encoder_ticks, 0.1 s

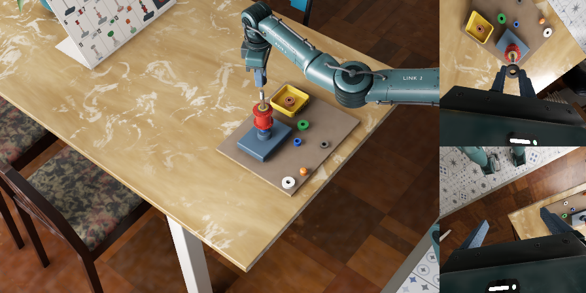R joints 95 7 -77 113 101 -101 108, 286 40 364, 0 0 -100, 0 100 0, 110. L joints 82 48 -71 48 77 -96 36, 568 477 274, 0 0 -100, -62 79 0, 27. Torso joints 465. Camera -449 1240 1573, 54 -32 -78, -60 -79 -9
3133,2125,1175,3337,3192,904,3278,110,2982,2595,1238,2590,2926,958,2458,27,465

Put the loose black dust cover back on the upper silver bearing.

3133,2125,1175,3337,3192,904,3278,110,2954,2591,1241,2583,2923,985,2455,0,465
